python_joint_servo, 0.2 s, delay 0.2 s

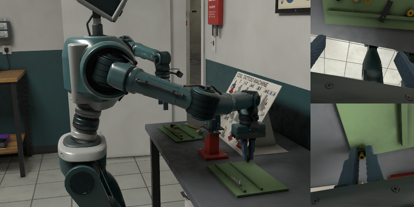R joints 71 35 -83 79 -105 83 -49, 530 -198 882, 0 -1 -100, -100 -5 0, 12. L joints 103 70 -109 136 -91 82 -115, 314 252 990, -1 0 -100, -1 -100 0, 110. Torso joints 443. Base. Camera -25 -1442 1379, 17 96 -22, 98 -18 -3
right.servo_j([1.233, 0.606, -1.446, 1.378, -1.838, 1.452, -0.851])
right.gripper.move(0.012)
left.servo_j([1.801, 1.218, -1.905, 2.368, -1.592, 1.434, -2.014])
left.gripper.move(0.110)
torso.move(0.443)
base.move(0.000, 0.000, 0.000)

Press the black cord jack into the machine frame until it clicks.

right.servo_j([1.250, 0.613, -1.440, 1.405, -1.828, 1.475, -0.835])
right.gripper.move(0.000)
left.servo_j([1.801, 1.219, -1.905, 2.369, -1.593, 1.434, -2.014])
